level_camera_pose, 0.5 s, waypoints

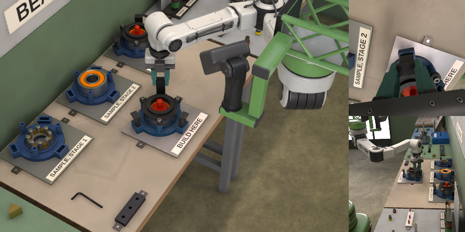R -39 1265 1335, 0 100 0, 100 0 -2, 30. Base. Camera 1364, 0 73 68, 100 0 0
R490816584500600500600500498030 B500500500

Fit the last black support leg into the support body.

R490818584500600500600500499024
